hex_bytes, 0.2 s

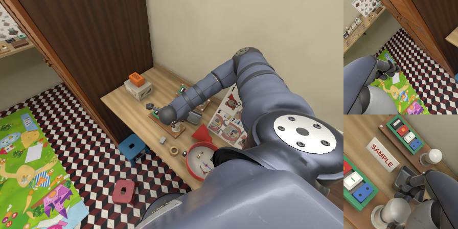R 25 610 397, 0 100 -1, 49 1 87, 37, tips 15 21 124, 24 73 125, 6 73 125, -9 40 58, -21 40 53. L -399 183 157, 0 100 0, 59 0 -81, 96, tips 15 12 123, 21 -106 124, 4 -106 125, -13 -107 122, -28 -104 102. Base. Head -36 54. Camera 697, 0 81 59, 100 0 0

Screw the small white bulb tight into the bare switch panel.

80180580D7EF80CDAAC3D800800800800800800800800800800800800800800800800800800800800800000800800800800800800800800800800800800800800800800800800800800
